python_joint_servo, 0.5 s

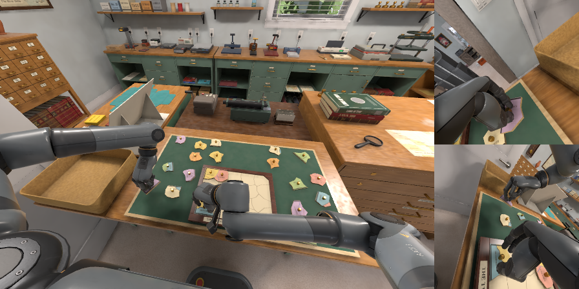R joints 41 38 -79 130 22 -64 43, 348 95 888, 0 1 -100, 51 86 1, 30, tips 17 23 123, 25 67 124, 6 70 125, -13 40 63. L joints 59 82 -77 112 109 -97 -139, 398 345 898, 1 1 -100, 100 1 1, 2, tips 16 -36 123, 24 -57 124, 6 -51 123, -13 -42 56. Torso joints 683. Base. Camera 130 13 1440, 70 11 -71, 15 -99 0
right.servo_j([0.724, 0.656, -1.381, 2.276, 0.388, -1.125, 0.748])
right.gripper.move(0.030)
right.move_thumb(0.017, 0.023, 0.123)
right.move_index(0.025, 0.067, 0.124)
right.move_middle(0.006, 0.070, 0.125)
right.move_ring(-0.013, 0.040, 0.063)
left.servo_j([1.032, 1.429, -1.336, 1.955, 1.910, -1.685, -2.420])
left.gripper.move(0.002)
left.move_thumb(0.016, -0.036, 0.123)
left.move_index(0.024, -0.057, 0.124)
left.move_middle(0.006, -0.051, 0.123)
left.move_ring(-0.013, -0.042, 0.056)
torso.move(0.683)
base.move(0.000, 0.000, 0.000)

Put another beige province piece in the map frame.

right.servo_j([0.785, 1.045, -1.278, 2.435, 0.770, -0.886, 0.405])
right.gripper.move(0.027)
right.move_thumb(0.017, 0.025, 0.123)
right.move_index(0.025, 0.068, 0.124)
right.move_middle(0.006, 0.069, 0.125)
right.move_ring(-0.013, 0.040, 0.066)
left.servo_j([1.085, 1.331, -1.285, 2.045, 2.000, -1.667, -2.149])
left.gripper.move(0.000)
left.move_thumb(0.018, -0.045, 0.120)
left.move_index(0.023, -0.049, 0.122)
left.move_middle(0.006, -0.051, 0.122)
torso.move(0.684)
